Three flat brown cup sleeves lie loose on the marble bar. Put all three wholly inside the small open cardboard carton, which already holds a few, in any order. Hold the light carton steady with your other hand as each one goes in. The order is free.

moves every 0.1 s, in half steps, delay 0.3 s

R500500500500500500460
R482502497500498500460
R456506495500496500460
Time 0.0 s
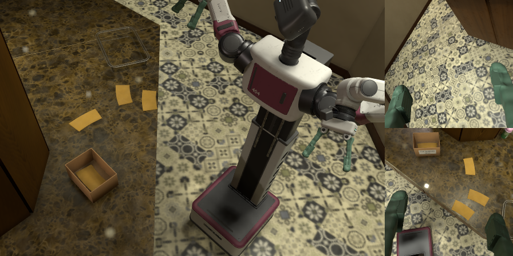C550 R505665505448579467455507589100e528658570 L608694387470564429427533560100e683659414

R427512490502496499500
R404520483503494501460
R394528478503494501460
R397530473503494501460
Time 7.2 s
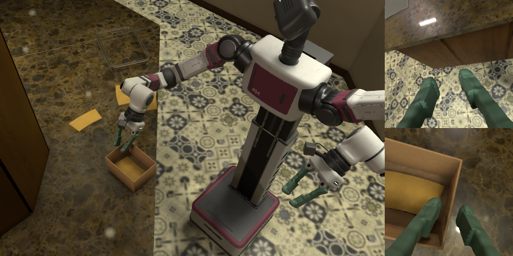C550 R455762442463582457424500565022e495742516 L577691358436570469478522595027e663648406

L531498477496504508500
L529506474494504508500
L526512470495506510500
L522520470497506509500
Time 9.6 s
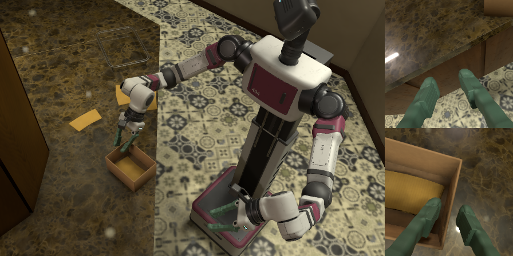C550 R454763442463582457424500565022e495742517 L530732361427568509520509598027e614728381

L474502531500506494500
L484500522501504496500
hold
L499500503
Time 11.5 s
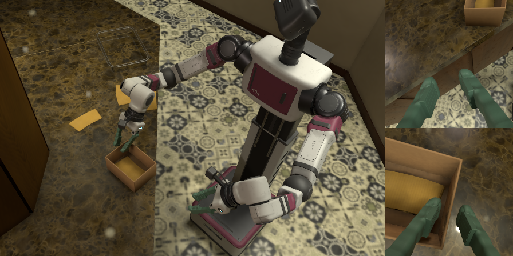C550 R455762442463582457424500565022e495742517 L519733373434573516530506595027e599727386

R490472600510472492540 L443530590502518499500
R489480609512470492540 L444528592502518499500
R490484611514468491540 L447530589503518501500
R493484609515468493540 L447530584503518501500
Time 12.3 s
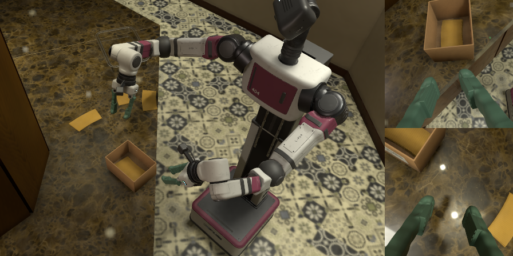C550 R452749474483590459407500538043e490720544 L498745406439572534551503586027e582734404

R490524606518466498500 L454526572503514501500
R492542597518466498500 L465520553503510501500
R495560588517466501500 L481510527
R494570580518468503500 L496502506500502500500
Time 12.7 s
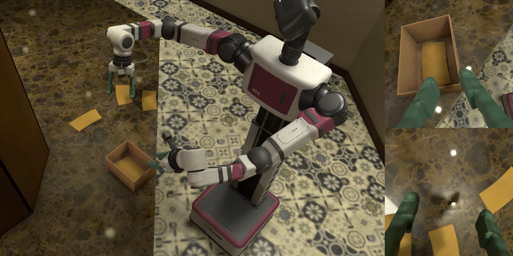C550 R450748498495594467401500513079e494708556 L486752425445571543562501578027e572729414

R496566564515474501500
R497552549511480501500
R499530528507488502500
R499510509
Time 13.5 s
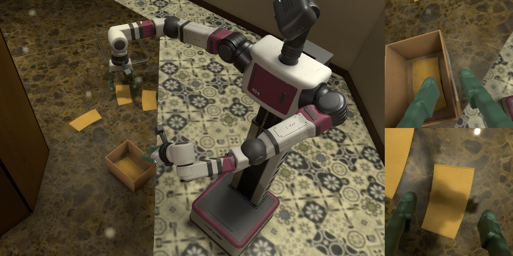C550 R447767525503599484402500478080e498712561 L481755432447571547566500575027e569725417

hold
R503498501 L500500500
hold
hold
hold
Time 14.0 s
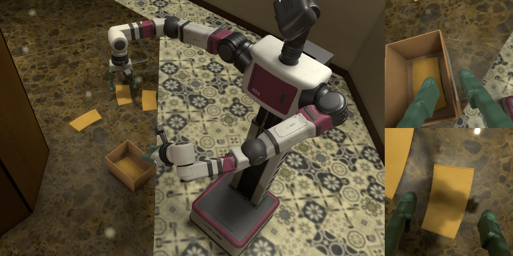C550 R447767525503599484402500478080e498712561 L481755432447571547566500575027e569725417

R502522499507498502500 L500518500
R502544499513496502500 L500534500500498500478
R502544499511496501500 L500536500
R500534500504498501477 L499528498
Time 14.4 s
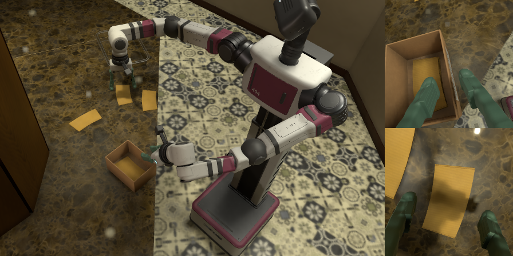C550 R447768525503599485402500478080e498711561 L481755432447571547566500575027e568725417

R501524502503500501500
R503512501 L502504499
hold
R500504500 L500500500
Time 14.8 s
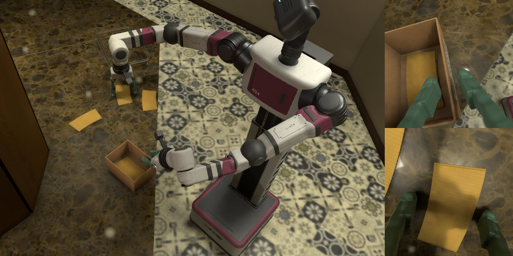C550 R447777525502600491403500476080e498718559 L481762432447571546566500575020e569727418

hold
hold
R498506501500500500492 L496500501500500500497
hold
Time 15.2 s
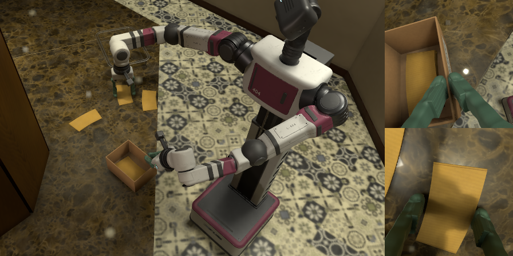C550 R448777525502600492403500476062e498718559 L482762432447571546566500575002e569727418

L496500499
hold
L496500499
hold
R500506500498500501504
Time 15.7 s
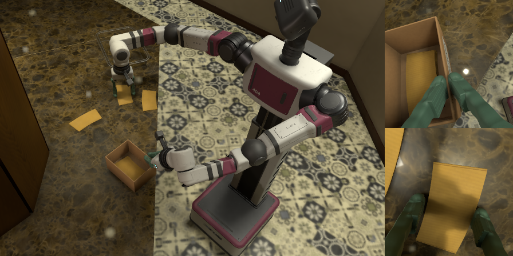C550 R448777525502600492403500476062e498718559 L481762432447571546566500575002e569727418

hold
hold
hold
hold
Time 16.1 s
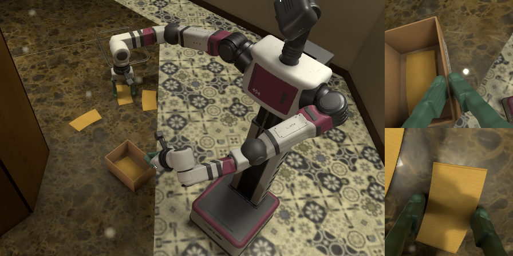C550 R448777525502600492403500476061e498718559 L481762432447571546566500575001e569726418

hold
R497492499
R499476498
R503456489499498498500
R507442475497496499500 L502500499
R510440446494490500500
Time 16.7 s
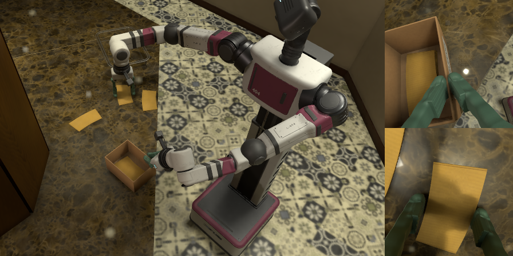C550 R448776525502600492403500476061e498718559 L481762432447571546566500575001e569726418

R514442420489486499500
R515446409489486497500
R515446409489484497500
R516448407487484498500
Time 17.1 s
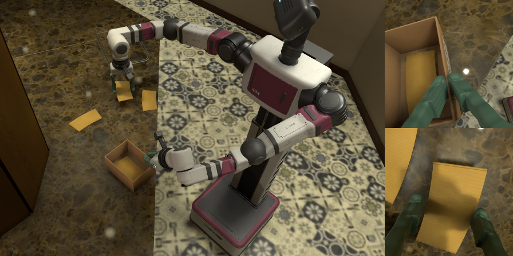C550 R449765519502599489404499472061e496713559 L481762432447571546566500575001e569726418

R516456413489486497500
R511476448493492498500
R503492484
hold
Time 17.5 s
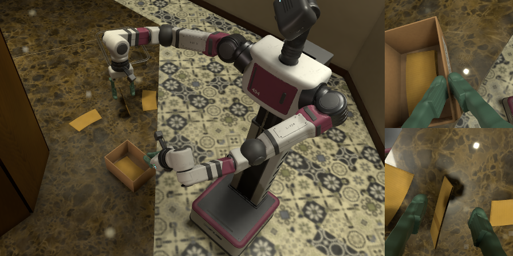C550 R452755501505598483407498463055e491715549 L481762432447571546566500575001e569726418

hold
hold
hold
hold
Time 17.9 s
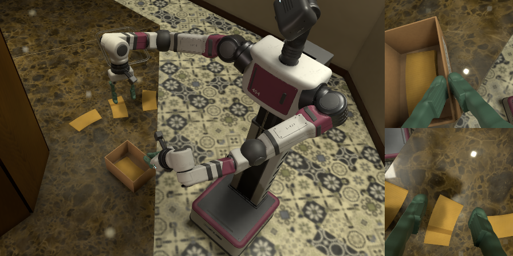C550 R454750492507598479409497458055e489716544 L481762432447571546566500575001e569726418

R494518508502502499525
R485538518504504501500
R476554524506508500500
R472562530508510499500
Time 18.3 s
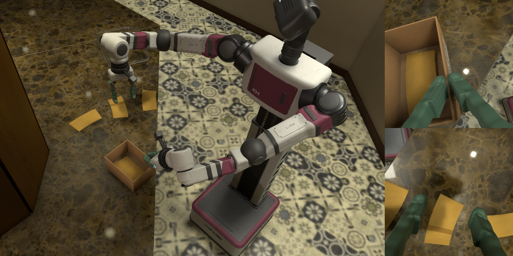C550 R453750492507597478409497458055e489716544 L481762432447571546566500575001e569726418

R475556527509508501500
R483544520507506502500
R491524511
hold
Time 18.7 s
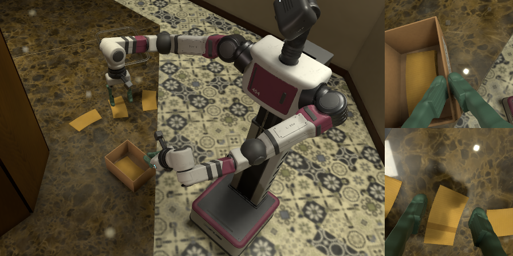C550 R449761497506598483407499463058e490720544 L481762432447571546566500575001e569726418

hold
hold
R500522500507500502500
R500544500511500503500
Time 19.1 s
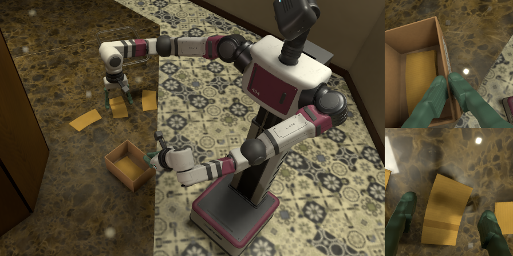C550 R446767500505599485406500466080e490722543 L481762432447571546566500575001e569726418

R500544500509500503500
R500534500505500503477
R500522500
R500514500
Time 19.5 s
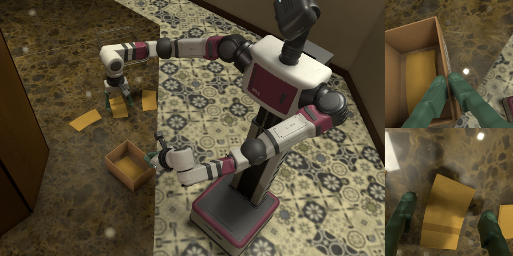C550 R446772500504599490406500466080e491725541 L481762432447571546566500575001e569726418

hold
hold
hold
hold
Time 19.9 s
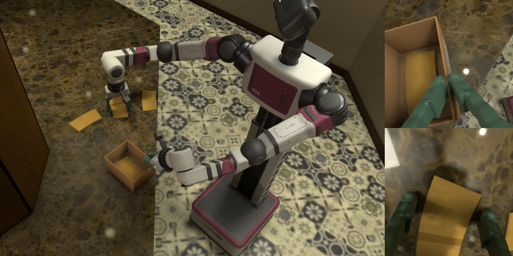C550 R446777500503600492406500466080e492727540 L481762432447571546566500575001e569726418

R498506501500498500493
hold
hold
R498494501
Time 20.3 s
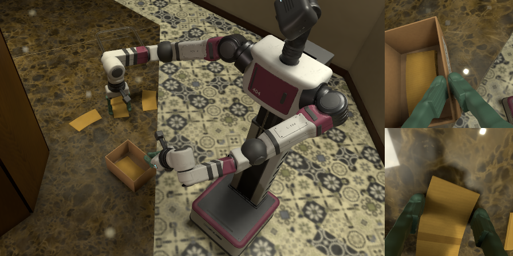C550 R446777500503600492406500466061e492727540 L481762432447571546566500575001e569726418

R499478498
R502458487497498499500
R508444472493496498500
R518442444489492497506
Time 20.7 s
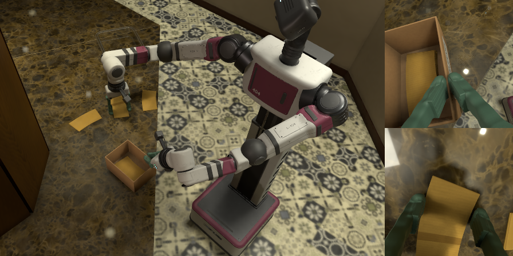C550 R446777500503600492406500465060e491727541 L481762432447571546566500575001e569726418

R524446419486488496500
R526450405484486497500
R524452406484486495500
R524454406484486495500
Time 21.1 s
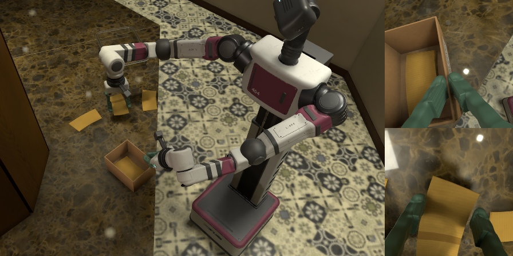C550 R448766494504599487408499462059e489724539 L481762432447571546566500575001e569726418

R527454407482486495500
R528458405481486494500
R527464403483486493500
R529474400483486493500
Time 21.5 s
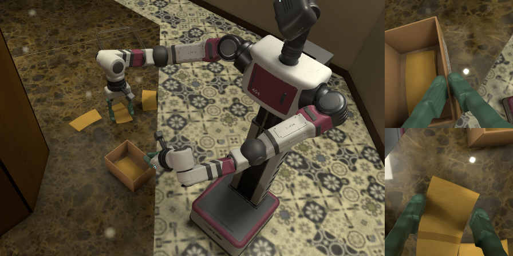C550 R453755473509597477412497452059e486723526 L481762432447571546566500575001e569726418

R530480398483486493500
R530488398485488492500
R529494400485488492500
R523498417486490494500
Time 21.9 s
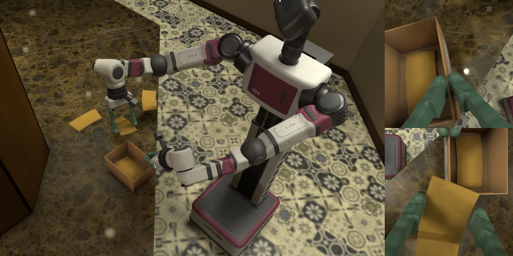C550 R460747451518592466418495444059e485722510 L481762432447571546566500575001e569726418

R514498447491494497500
R506500479
hold
hold
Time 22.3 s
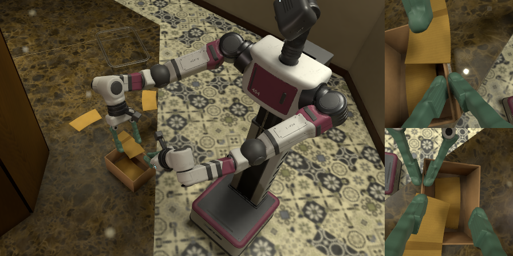C550 R466745430527587458423493437055e488720494 L481762432447571546566500575001e569726418

hold
hold
R498508513505498503525
R497516528512496505500
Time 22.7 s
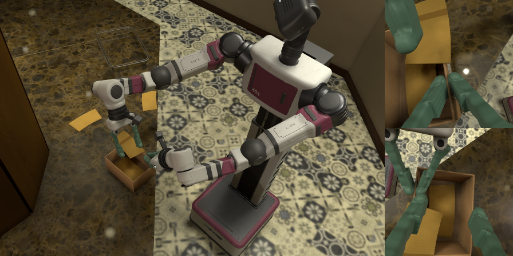C550 R467745427527586457424493436055e488720492 L481762432447571546566500575001e569726418

R493522544517494507500
R492528553520494508500
R493532551519494506500
R495532542516496505500
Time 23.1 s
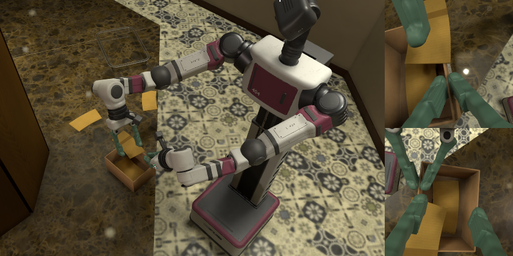C550 R466747429527588460424494435055e488720494 L481762432447571546566500575001e569726418

R497532524509498503500
R499530509
R500526500
R502520499
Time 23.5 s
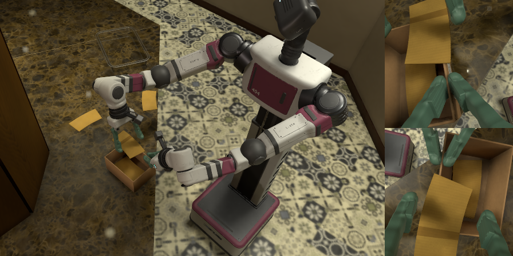C550 R465754441523594475427499431080e488723498 L481762432447571546566500575001e569726418

R502510499
hold
hold
R500500500500500500479
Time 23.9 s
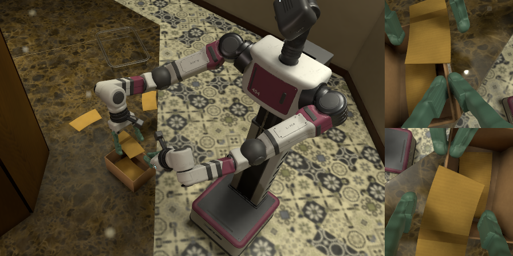C550 R464759442523594476428500431080e489726499 L481762432447571546566500575001e569726418

hold
hold
hold
hold
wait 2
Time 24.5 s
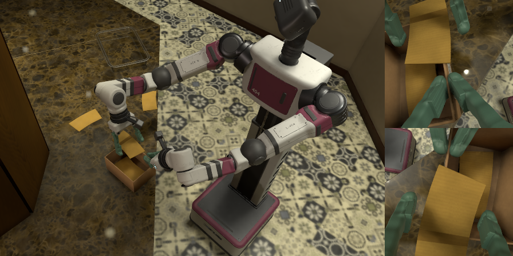C550 R464760442523594476428500431080e489726499 L481762432447571546566500575001e569726418

hold
hold
R500500500501500502491
hold
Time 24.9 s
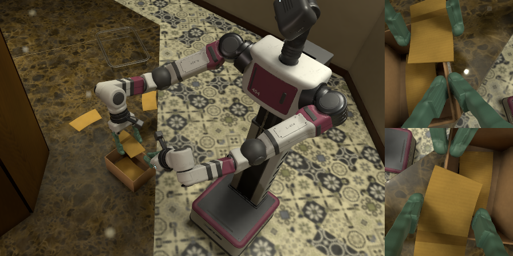C550 R464760442523594476428500431064e489726499 L481762432447571546566500575001e569726418

R502500499
hold
hold
hold
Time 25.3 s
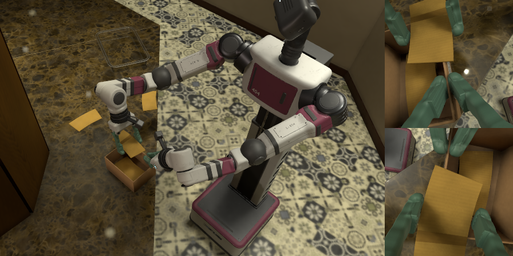C550 R464760442522595476428499431064e489726499 L481762432447571546566500575001e569726418

hold
R501484496499500498500
R502468487496500495500
R508464460487500487500
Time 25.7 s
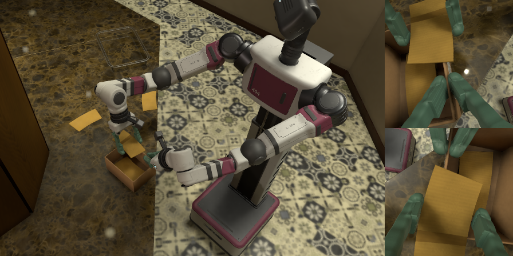C550 R464760442522595476428499431064e489726499 L481762432447571546566500575001e569726418

R512470433479502480500
R511484429479502480500
R509496443482502485500
R507502468489502493500
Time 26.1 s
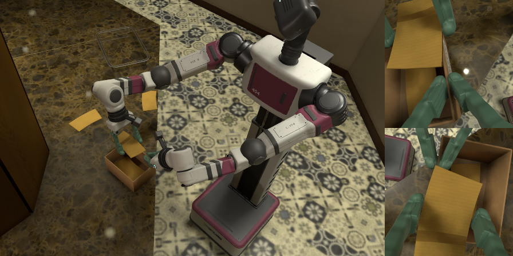C550 R465754436529591470428500431063e488722495 L481762432447571546566500575001e569726418

R501500491
R501500502498500501500
hold
R500502500
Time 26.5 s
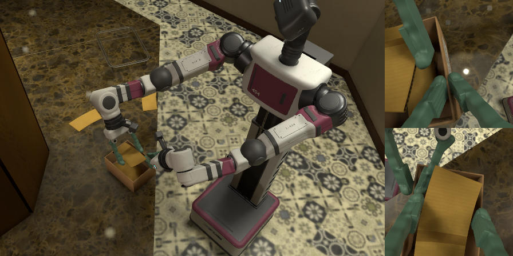C550 R467753426537584461427500432063e489717488 L481762432447571546566500575001e569726418

R499512498
R500526500
R500540500
R500548500
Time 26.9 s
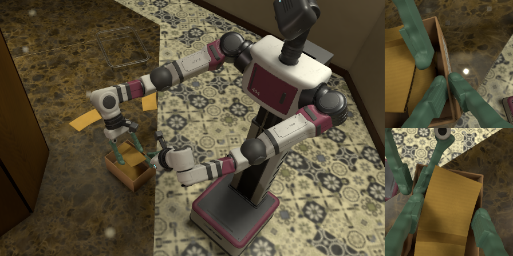C550 R467753426537584460427500432063e489717488 L481762432447571546566500575001e569726418

R500550500
R501548502
R500542500
R500532500500500500510
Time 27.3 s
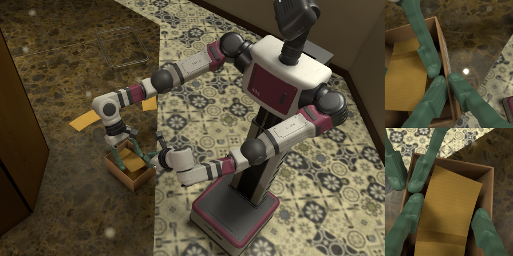C550 R467763426537584460427500432063e490720488 L481762432447571546566500575001e569726418

R500516500500500500508
hold
hold
hold
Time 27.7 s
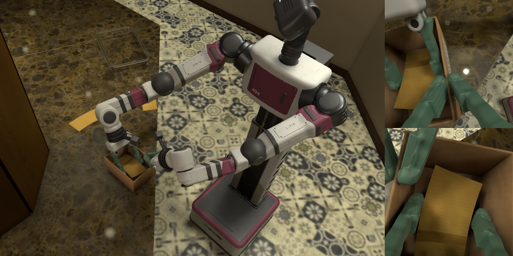C550 R467771426537584460427500431063e491722487 L481762432447571546566500575001e569726418

hold
hold
hold
R500478500
